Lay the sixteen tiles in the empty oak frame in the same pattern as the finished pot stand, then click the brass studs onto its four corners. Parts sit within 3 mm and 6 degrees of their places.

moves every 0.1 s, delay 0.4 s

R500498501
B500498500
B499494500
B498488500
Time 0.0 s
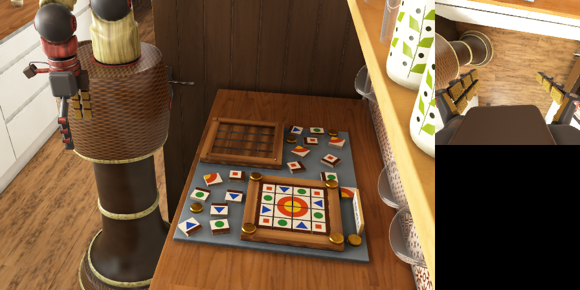C534 R414648481500600500503500400132e415510559

R499500500 B497481500
B496475500
B495469500
B494464500
B494461500
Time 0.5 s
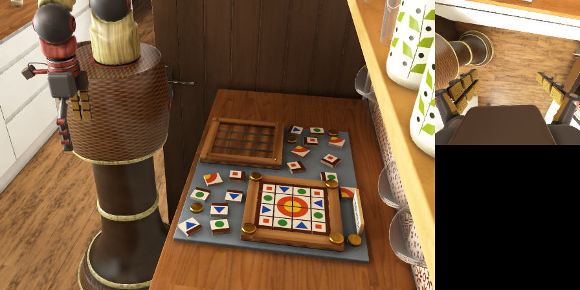C534 R414648477500600500503500400132e414510554

R499498501 B493458500
B493455500
B493453500
B493453500
B492453500
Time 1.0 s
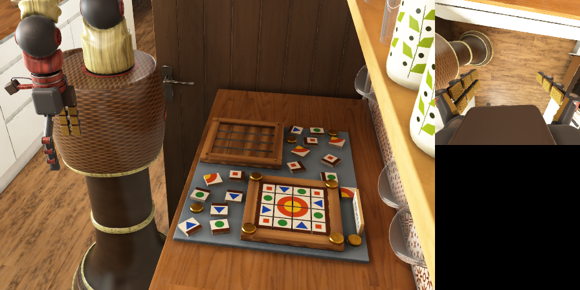C534 R411648457500600500503500400132e412510535

B492454500
B493456499
B494460499
B494463500
B495467500
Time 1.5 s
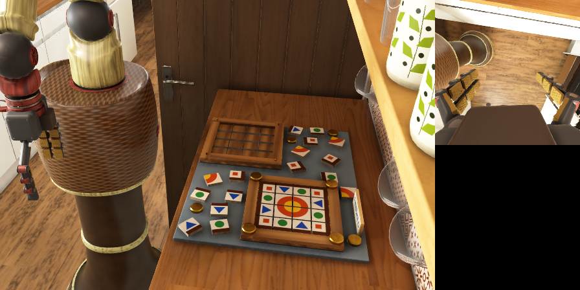C534 R408648429500600500503500400132e408510510

B496473500
B497479500
B497484500
B498490500
hold
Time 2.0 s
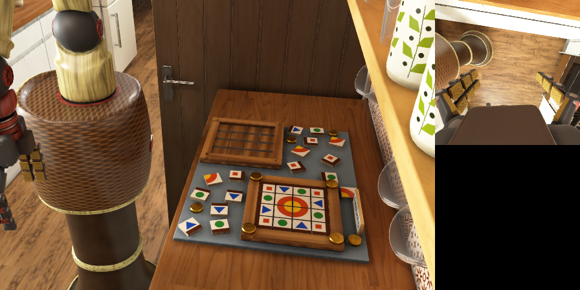C534 R405648412500600500503500400132e406510491

hold
hold
hold
hold
hold
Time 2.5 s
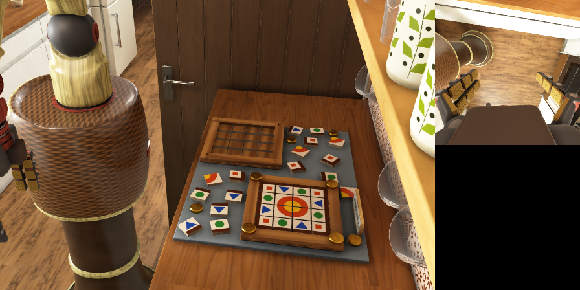C534 R405648408500600500503500400132e405510487

hold
hold
R501499503500500500460
R504500504500499500460
R510502508500497500460
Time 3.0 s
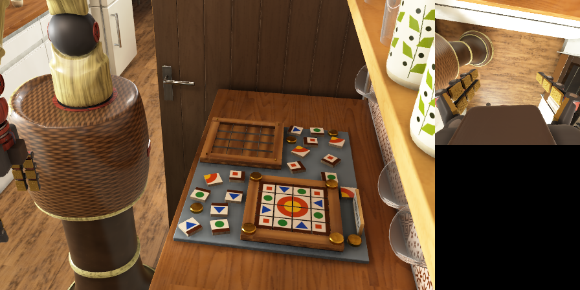C534 R405648408500600500503500400132e405510486

R517505513500496500500
R527509519500494500500
R534512524500492500460
R538515527500491500460
R539519528500490499460
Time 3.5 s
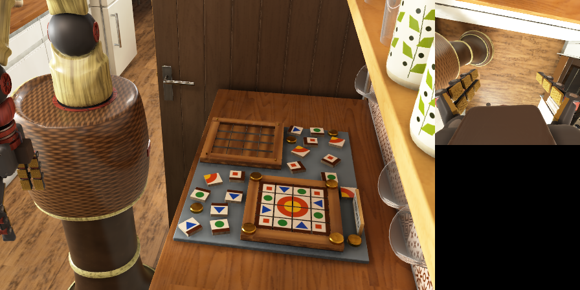C534 R409650411500600500506500400131e407510487

R540520527500490499460
R539521528500490499460
R539520528500490499462
R539520528500491499500
R539520527500491499500
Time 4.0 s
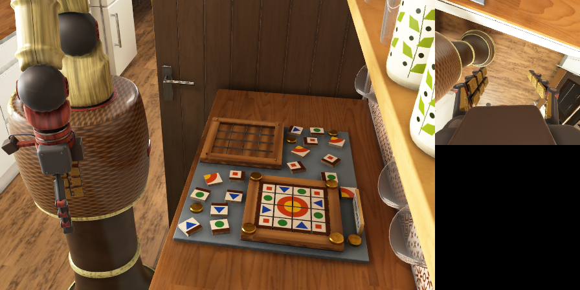C534 R432661425499600500524500403086e416511489

R539521528501490499500
R540521528501490498500
R540521528500491498500
R539521528500491499500
R539520528500490499500
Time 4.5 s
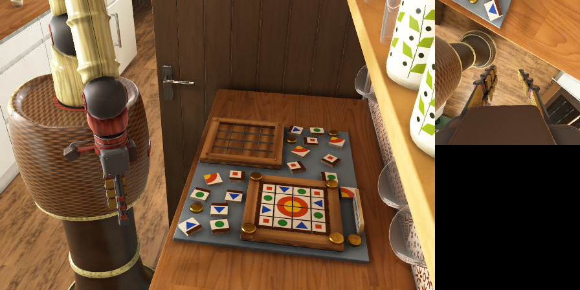C534 R454673440499600500542501409052e428515489

R538521527500490499500
R535521525500491499500
R529519520501493498500
R521517515501495498500
R512514509
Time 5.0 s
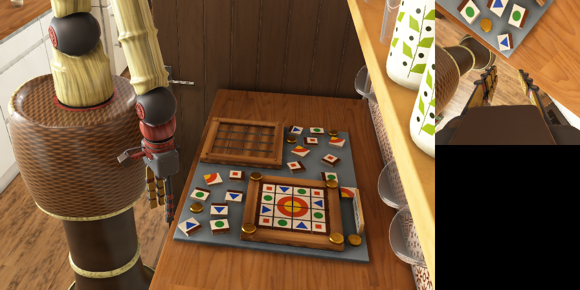C534 R473684453499600499556500417052e443522490

R505510505500499499500
R502504502500499499500
R500501501
hold
hold
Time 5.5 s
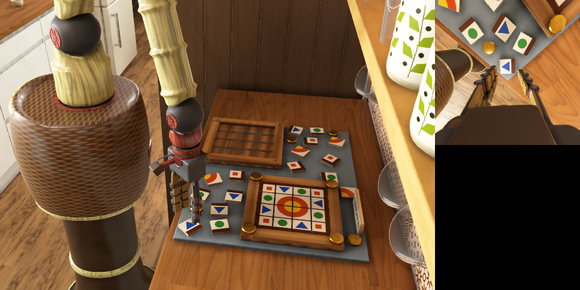C534 R484693460500600500562500422052e453528489

hold
hold
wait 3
R498497502
R497497502
hold
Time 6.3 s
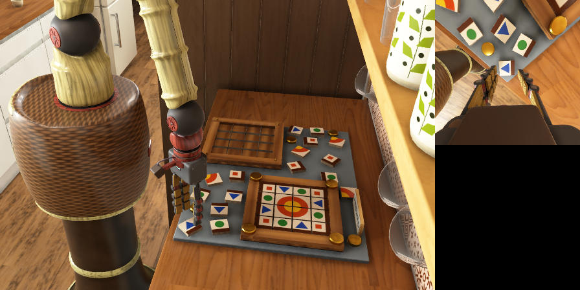C534 R484694460500600500563500422052e454529489

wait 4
R499498501
hold
hold
R500503501
R500508501
R500511502
R501510502
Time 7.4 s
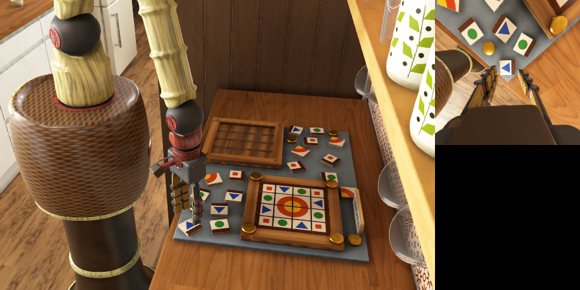C534 R483693460500600500563500422052e453529489

R500511502
R499510501
R499508501
R499505501
hold
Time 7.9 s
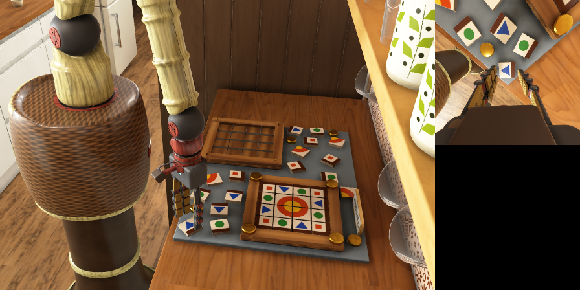C534 R484699460500600500563500422052e456533487

R499499501
hold
hold
R499498501500501500485
hold
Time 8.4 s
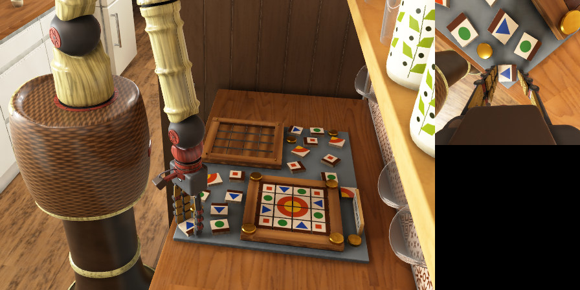C534 R484702460500600500563500422052e458535485

hold
hold
hold
hold
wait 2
R499496501500500500490
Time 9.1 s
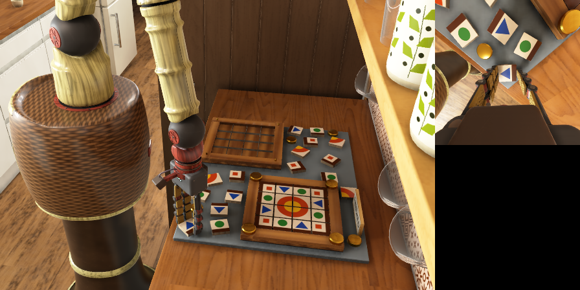C534 R484702460500600500562500421045e458535486

R499492501
R499485502
R500479503
R503477509500502500500
R508479517500505500500
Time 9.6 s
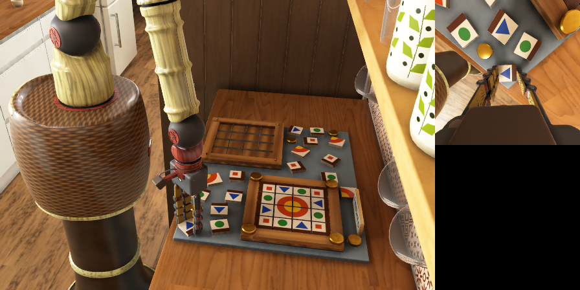C534 R484702460500600500562500421045e457535486

R513484527500508500500
R518490537500510500500
R521495544500512500500
R523498547501513500500
R524499548501513499500
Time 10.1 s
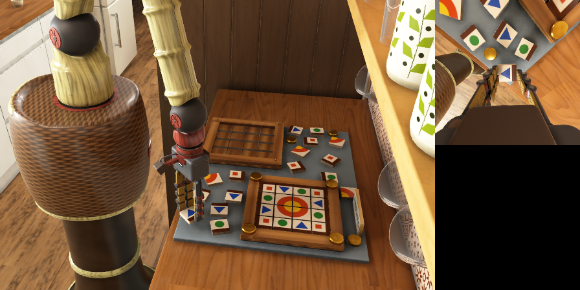C534 R487692465500600500558500418045e455527494

R523499548501514499500
R523499548501514499500
R523498548501514499500
R523498548501514499500
R524499548501514500500
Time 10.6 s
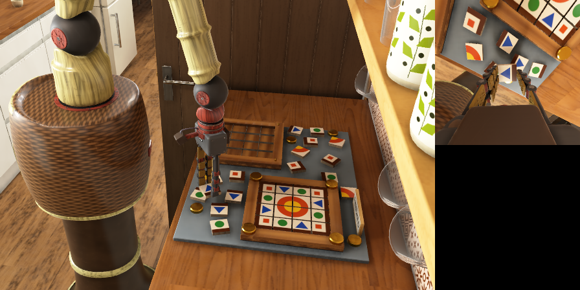C534 R501691492499600499535499406045e463526510

R524499547501513500500
R524499547501513499500
R524499546501514499500
R522501545501513500500
R520503539502511499500
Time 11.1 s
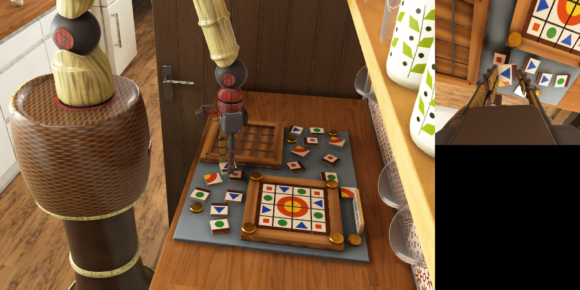C534 R512690515499600499512499401045e470527525

R515506531502509499500
R510506520501507499500
R506505510
R502503503
hold
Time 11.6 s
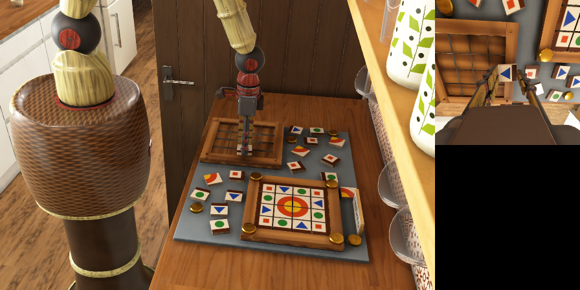C534 R524692538500600499490499401045e476531538

hold
R499499499
hold
hold
hold
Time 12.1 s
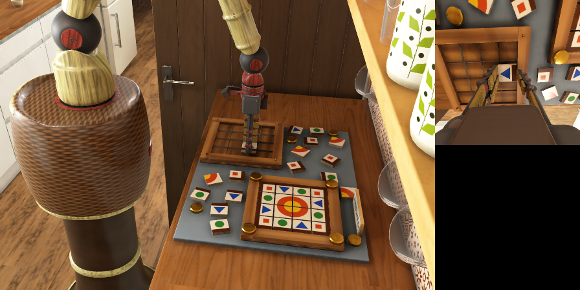C534 R527694542500600500486500401045e477533540

hold
R499498498
R499498497
hold
hold
hold
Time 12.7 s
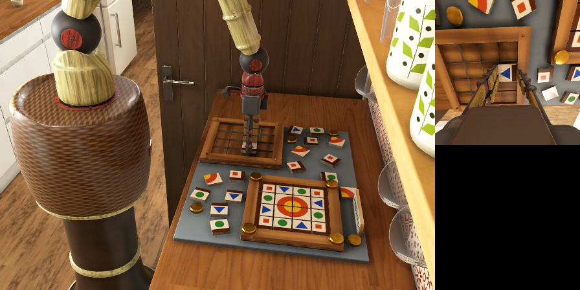C534 R527694542500600500486500401045e478533540

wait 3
R500501498500501500500
R501504497
R500505498
R500504499
R499503499
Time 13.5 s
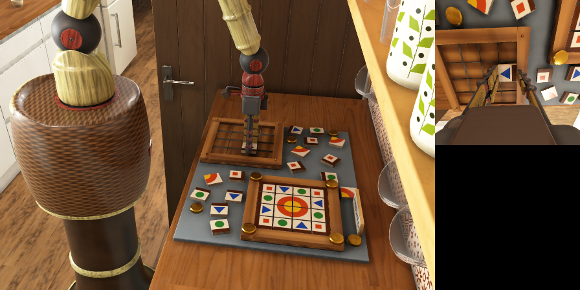C534 R527695542500600500485500401045e478533539

R498503498
hold
hold
hold
R499499499500501500510
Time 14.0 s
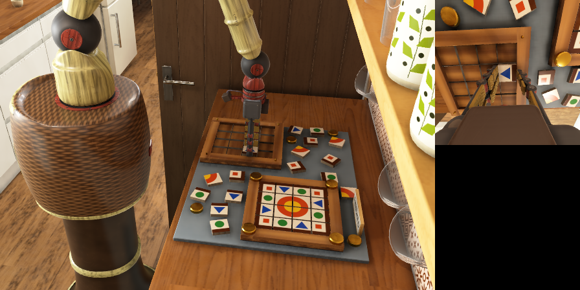C534 R527698541500600500485500401045e480536539

R499499499500501500507
hold
hold
hold
hold
R499498499
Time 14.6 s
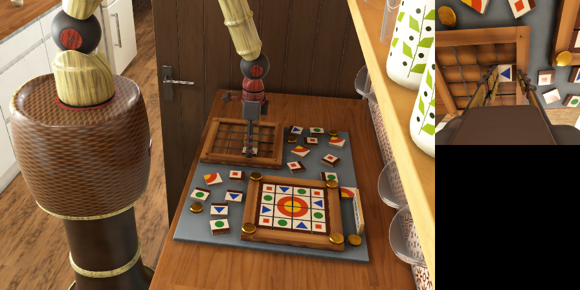C534 R527698541500600499484499401045e480536539

R499495499
R499491499
R501488498501499500500
R504486497501498500500
R513487493500495500500
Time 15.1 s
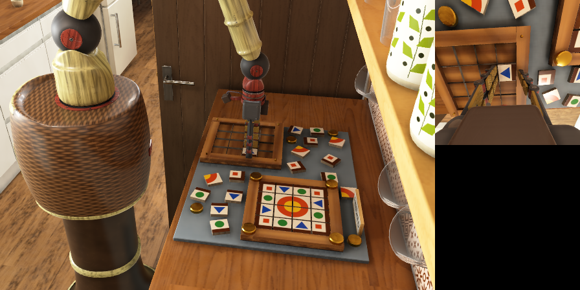C534 R527698541500600499484499401052e480535539

R524491489500491500500
R536496485500487500500
R546498482500484500500
R549500480500483500500
R547502480500483499500
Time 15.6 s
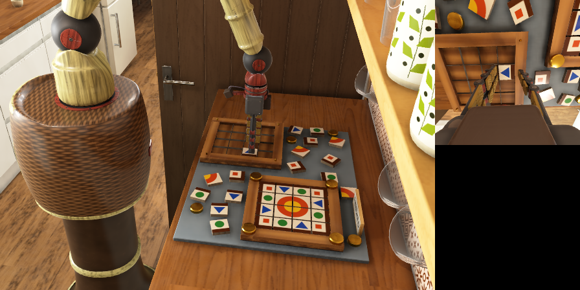C534 R531692539500600500490500401052e479534537

R538505483500486499500
R528506487500490499500
R516505493500494499500
R506504497499497499500
R501502499
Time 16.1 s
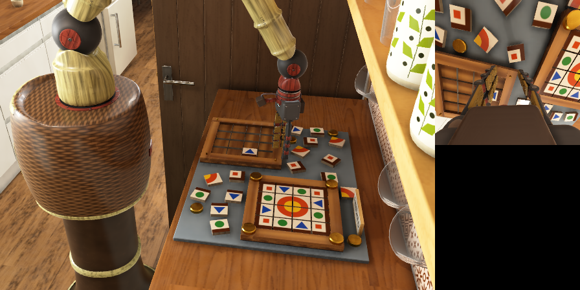C534 R558694529499600500521501402052e491544532

hold
R499499499
hold
hold
hold
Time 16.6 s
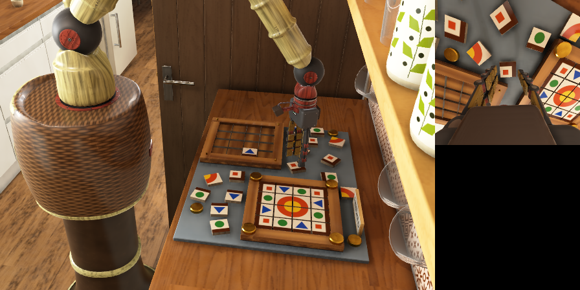C534 R563696527499600500527500404052e494548531

hold
R499498500
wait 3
R499502499
R499506499
R499509499
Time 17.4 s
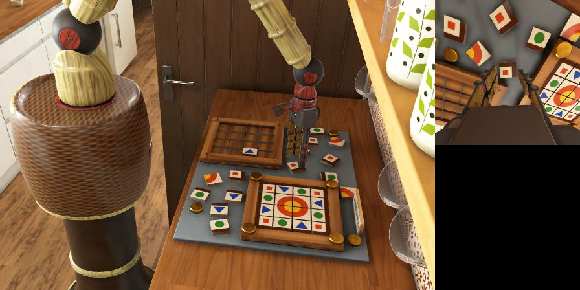C534 R563696527500600500527500404052e494548531

R500510499
R499508499
R499505499
hold
R498499500
hold
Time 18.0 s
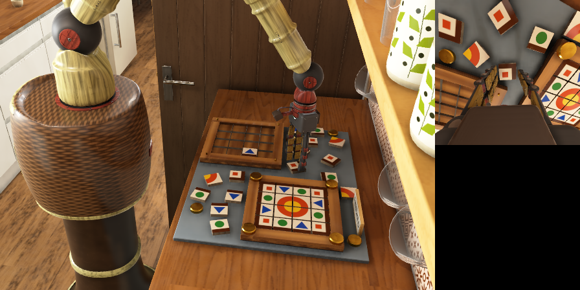C534 R563701527500600500527500404052e496552531

hold
hold
hold
hold
hold
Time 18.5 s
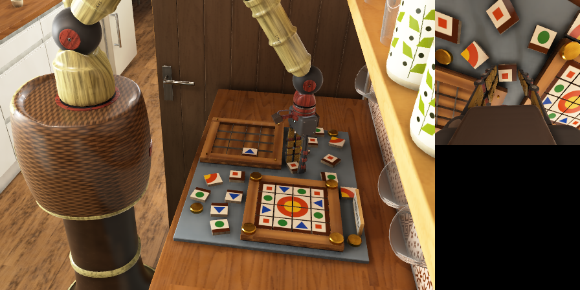C534 R563702527500600500527500404052e496552531

R499498500
hold
hold
hold
R499499499500500500485
hold
hold
R499498500
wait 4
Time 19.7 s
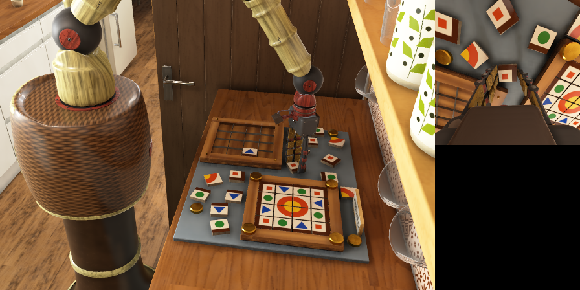C534 R563702527500600500527500404046e496552531

R499495499
R499491499
R499485501501499500500
R498480503501497500500
R495477508500494500500
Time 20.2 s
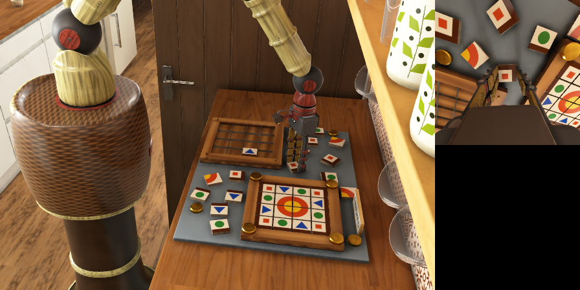C534 R563701527500600499527500404045e496552531

R492478516500489500500
R490484523500485500500
R490490527500483500500
R489496528500481500500
R489498528500481500500
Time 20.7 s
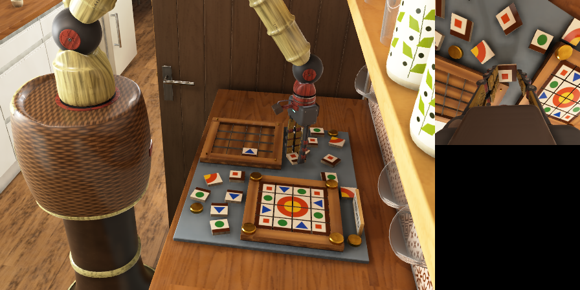C534 R561693531500600500536500407045e492544533

R487499528500481501500
R488498527501481500500
R488498527501481500500
R488498527501481500500
R489498527500481500500
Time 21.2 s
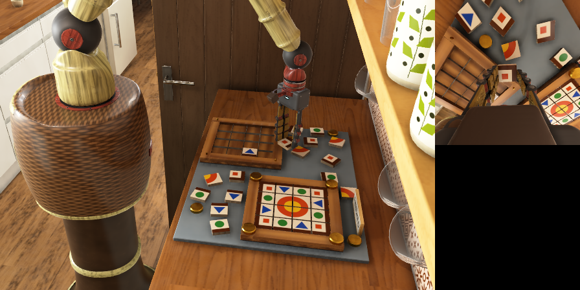C534 R556691546500600499565499424045e488541542

R489498527500481500500
R488499527501481500500
R488500527501481500500
R488503526501482500500
R489505524500484500500
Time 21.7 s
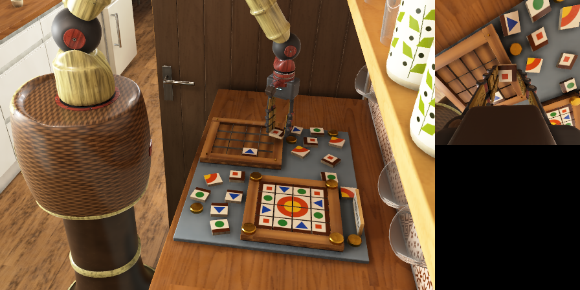C534 R550691563500600499590499456045e485539550

R492506518500487500500
R495505510501492500500
R497503504501496500500
hold
R499498499
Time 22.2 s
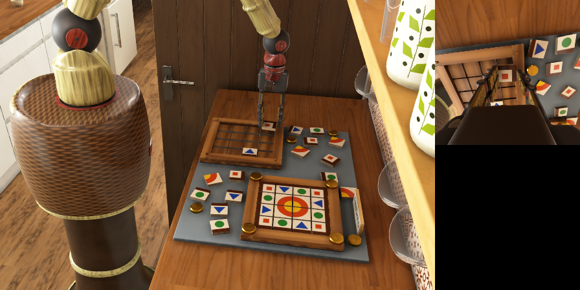C534 R545694576500600499599500483045e484540558

R499498499
hold
hold
hold
hold
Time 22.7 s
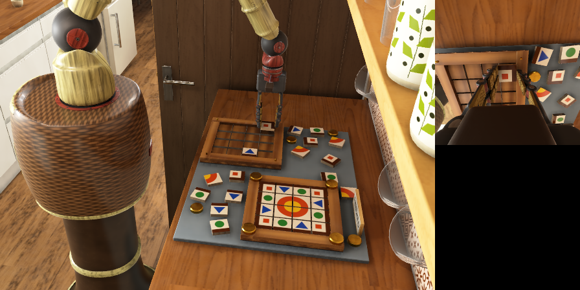C534 R544695576500600500599500485045e484541559

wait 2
R499501498
R499503498500501500500
R499505498
R500504499
R500503499
R500502500
hold
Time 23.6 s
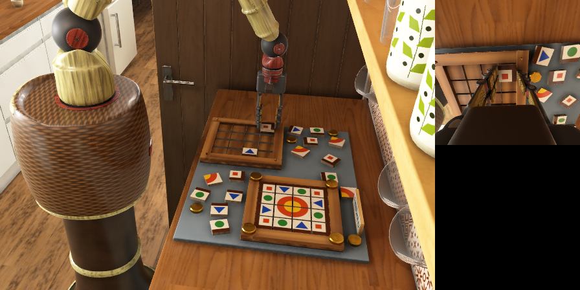C534 R545697576500600500599500484045e485542559

hold
hold
R499498499500500500510
R499498499500500500507
hold
hold
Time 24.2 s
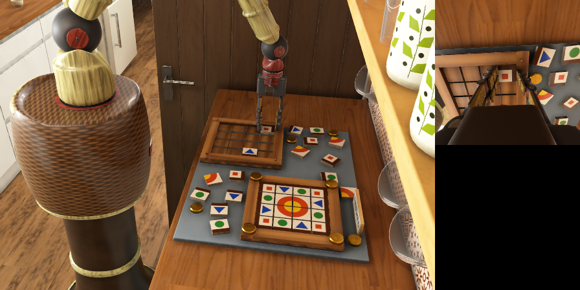C534 R545698576500600500599500484045e486544559

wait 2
R499497499
R499494499
R500489498
R501486497
R506487492500503500500
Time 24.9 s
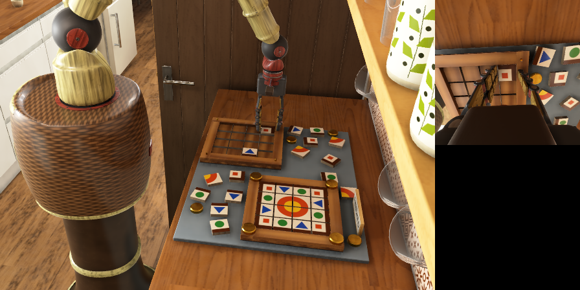C534 R545698576500600500599500484052e486544559

R513490486500506500500
R523493478500509500500
R532497471500512500500
R538499466500514500500
R541499463500516500500
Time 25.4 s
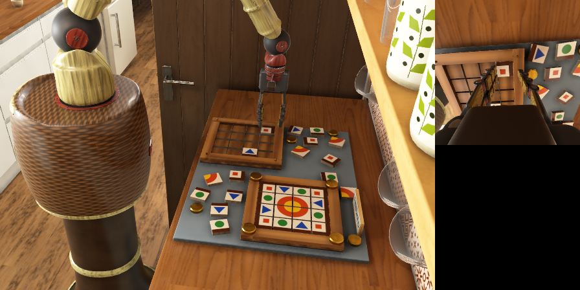C534 R550692572500600500598500479052e485541557

R542498463500516500500
R541497463500516499500
R540498463500515499500
R539500464499515499500
R534503469499513499500
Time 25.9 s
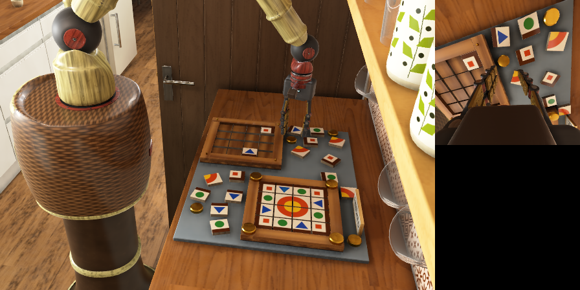C534 R571692554499600500588501453052e495549547

R527506476500510499500
R517506483500507499500
R508505491499504499500
R502502496
R499501499
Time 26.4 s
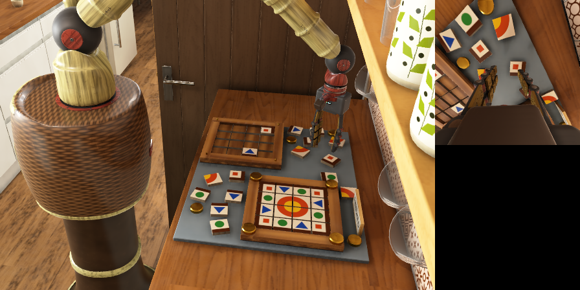C534 R590695538499600501575501433052e504562537

hold
hold
hold
hold
hold
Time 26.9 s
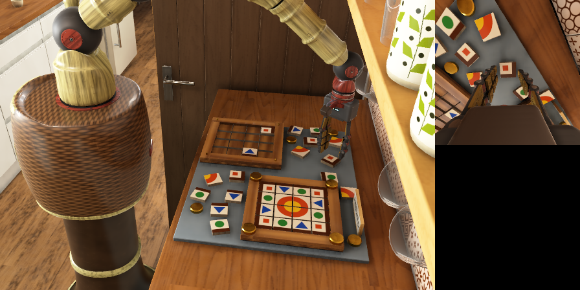C534 R592696536500600500573500432052e506565536

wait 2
R499502499
R499506498
R499510498
R500510498
R499508499
R499505499
hold
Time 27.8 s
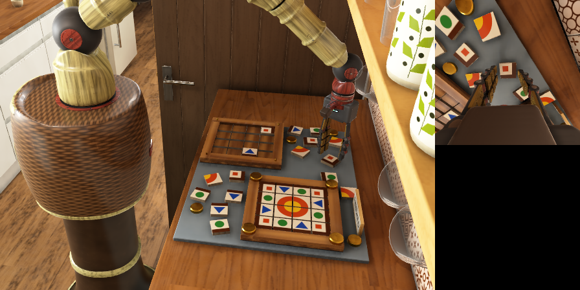C534 R592698536500600499573500432052e507567536

hold
hold
hold
R498498500501501500485
hold
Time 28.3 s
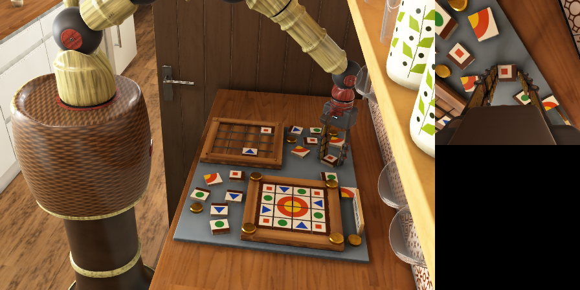C534 R592702536500600499573500432052e508569536

R499498499500500500500
hold
hold
hold
hold
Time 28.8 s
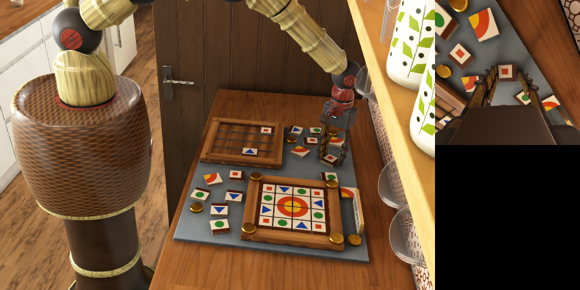C534 R592702536500600500573500431047e508569536

hold
hold
R498494499
R498488499
R497481499
